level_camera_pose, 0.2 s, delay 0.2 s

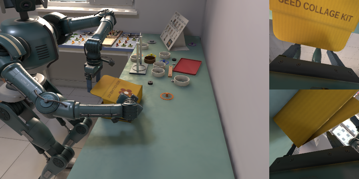R -25 574 857, -2 39 92, -82 -53 21, 82. L -205 536 943, -10 99 3, -26 1 -97, 94. Base. Camera 1415, 0 51 86, 100 0 0
R494643464498539592418447521082 L449634486490599503474501403094 B500500500

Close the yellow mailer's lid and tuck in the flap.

R493643464499529596425437519082 L450635485489599504474501403094
